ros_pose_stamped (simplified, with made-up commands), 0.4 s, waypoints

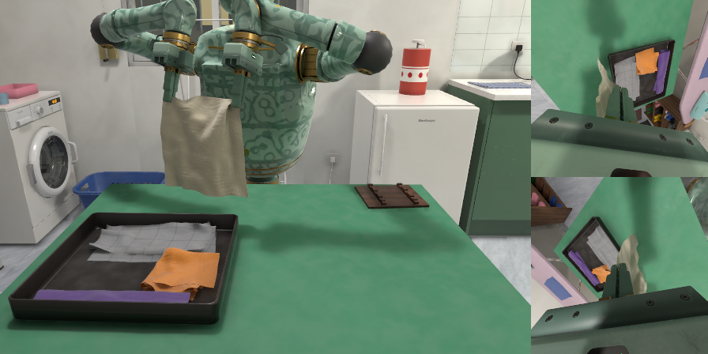R 477 -19 304, 33 -1 -94, -94 0 -33, 2. L 476 176 305, 34 0 -94, 94 0 34, 2. Base. Camera 1291 643 479, -84 -41 -36, -44 90 -1
right_pose: {position: {x: 0.4766, y: -0.0186, z: 0.3040}, orientation: {x: -0.697, y: 0.697, z: -0.123, w: 0.117}}
right_gripper: {position: 0.0021}
left_pose: {position: {x: 0.4761, y: 0.1762, z: 0.3053}, orientation: {x: 0.695, y: 0.698, z: 0.122, w: 0.123}}
left_gripper: {position: 0.0021}
base: {forward: 0.0000, left: 0.0000, turn_left: 0.000}

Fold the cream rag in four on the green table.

right_pose: {position: {x: 0.4767, y: -0.0169, z: 0.3058}, orientation: {x: -0.697, y: 0.697, z: -0.123, w: 0.119}}
right_gripper: {position: 0.0000}
left_pose: {position: {x: 0.4769, y: 0.1778, z: 0.3060}, orientation: {x: 0.695, y: 0.698, z: 0.123, w: 0.123}}
left_gripper: {position: 0.0000}
